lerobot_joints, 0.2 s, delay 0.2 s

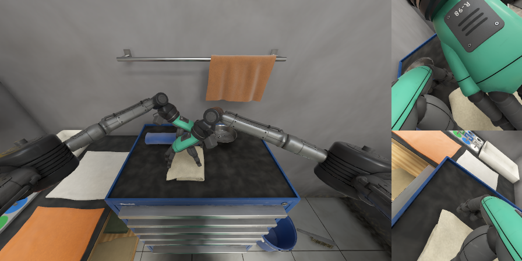R joints 70 29 -74 95 93 -67 -28, 414 44 177, -9 -2 -100, 0 100 -2, 96, tips 15 -11 124, 21 104 125, 4 104 125, -13 104 122, -28 103 103. L joints 74 27 -71 71 104 -73 -52, 517 30 179, -8 -2 -100, 1 100 -2, 96, tips 15 11 124, 22 -104 125, 4 -104 126, -13 -105 122, -28 -101 104. Torso joints 361. Base. Head 0 36. Camera 100 0 580, 79 0 -61, 0 -100 0
{"right_j1.pos": 70.3, "right_j2.pos": 28.5, "right_j3.pos": -74.0, "right_j4.pos": 95.4, "right_j5.pos": 92.7, "right_j6.pos": -67.0, "right_j7.pos": -28.4, "right_grip.pos": 100, "right_thumb_x.pos": 14.8, "right_thumb_y.pos": -10.5, "right_thumb_z.pos": 123.5, "right_index_x.pos": 20.9, "right_index_y.pos": 103.6, "right_index_z.pos": 124.7, "right_middle_x.pos": 4.2, "right_middle_y.pos": 104.3, "right_middle_z.pos": 125.3, "right_ring_x.pos": -12.9, "right_ring_y.pos": 104.3, "right_ring_z.pos": 121.7, "right_little_x.pos": -27.7, "right_little_y.pos": 102.8, "right_little_z.pos": 103.1, "left_j1.pos": 73.6, "left_j2.pos": 27.0, "left_j3.pos": -71.5, "left_j4.pos": 70.6, "left_j5.pos": 104.0, "left_j6.pos": -73.1, "left_j7.pos": -52.2, "left_grip.pos": 100, "left_thumb_x.pos": 15.2, "left_thumb_y.pos": 10.6, "left_thumb_z.pos": 123.6, "left_index_x.pos": 21.5, "left_index_y.pos": -104.0, "left_index_z.pos": 124.6, "left_middle_x.pos": 4.2, "left_middle_y.pos": -104.3, "left_middle_z.pos": 125.5, "left_ring_x.pos": -12.5, "left_ring_y.pos": -104.9, "left_ring_z.pos": 121.8, "left_little_x.pos": -27.8, "left_little_y.pos": -101.3, "left_little_z.pos": 104.0, "t1.pos": 361.1, "forward.pos": 0.0, "left.pos": 0.0, "turn_left.pos": 0.0, "pan.pos": -0.1, "tilt.pos": 36.1}

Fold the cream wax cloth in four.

{"right_j1.pos": 72.1, "right_j2.pos": 24.4, "right_j3.pos": -76.1, "right_j4.pos": 92.5, "right_j5.pos": 90.2, "right_j6.pos": -69.1, "right_j7.pos": -25.7, "right_grip.pos": 100, "right_thumb_x.pos": 14.8, "right_thumb_y.pos": -10.4, "right_thumb_z.pos": 123.5, "right_index_x.pos": 20.8, "right_index_y.pos": 103.8, "right_index_z.pos": 124.7, "right_middle_x.pos": 4.2, "right_middle_y.pos": 104.5, "right_middle_z.pos": 125.3, "right_ring_x.pos": -12.9, "right_ring_y.pos": 104.2, "right_ring_z.pos": 121.7, "right_little_x.pos": -27.7, "right_little_y.pos": 103.1, "right_little_z.pos": 102.9, "left_j1.pos": 70.7, "left_j2.pos": 29.4, "left_j3.pos": -69.1, "left_j4.pos": 71.0, "left_j5.pos": 106.5, "left_j6.pos": -72.1, "left_j7.pos": -56.3, "left_grip.pos": 100, "left_thumb_x.pos": 15.1, "left_thumb_y.pos": 10.6, "left_thumb_z.pos": 123.6, "left_index_x.pos": 21.4, "left_index_y.pos": -103.9, "left_index_z.pos": 124.6, "left_middle_x.pos": 4.3, "left_middle_y.pos": -104.8, "left_middle_z.pos": 125.4, "left_ring_x.pos": -12.5, "left_ring_y.pos": -105.1, "left_ring_z.pos": 121.7, "left_little_x.pos": -28.1, "left_little_y.pos": -103.3, "left_little_z.pos": 103.4, "t1.pos": 361.1, "forward.pos": 0.1, "left.pos": 0.0, "turn_left.pos": 0.0, "pan.pos": -0.2, "tilt.pos": 36.0}
